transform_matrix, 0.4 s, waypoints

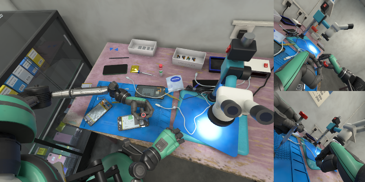R 495 46 50, 61 10 -79, 76 24 61, 0, tips 13 40 123, 21 48 125, 4 50 125, -12 51 122, -28 53 109. L 417 143 93, -20 -97 -13, -98 20 1, 0, tips 17 -38 106, 19 -54 107, 7 -45 63, -10 -43 56, -22 -41 51. Camera 362 -77 694, 13 52 -84, 88 -45 -15
right matrix: -0.249 0.756 0.605 0.495 0.966 0.239 0.099 0.046 -0.070 0.609 -0.790 0.050; gripper: 0.000; thumb: 0.013 0.040 0.123; index: 0.021 0.048 0.125; middle: 0.004 0.050 0.125; ring: -0.012 0.051 0.122; little: -0.028 0.053 0.109
left matrix: -0.013 -0.980 -0.200 0.417 -0.135 0.200 -0.970 0.143 0.991 0.014 -0.135 0.093; gripper: 0.000; thumb: 0.017 -0.038 0.106; index: 0.019 -0.054 0.107; middle: 0.007 -0.045 0.063; ring: -0.010 -0.043 0.056; little: -0.022 -0.041 0.051

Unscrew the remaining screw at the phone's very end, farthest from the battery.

right matrix: -0.249 0.756 0.605 0.495 0.966 0.239 0.099 0.046 -0.070 0.609 -0.790 0.049; thumb: 0.015 0.042 0.123; index: 0.022 0.051 0.125
left matrix: -0.049 -0.876 -0.480 0.414 -0.127 0.482 -0.867 0.144 0.991 0.018 -0.135 0.093; thumb: 0.020 -0.052 0.098; index: 0.022 -0.040 0.096; ring: -0.011 -0.043 0.056; little: -0.021 -0.041 0.052
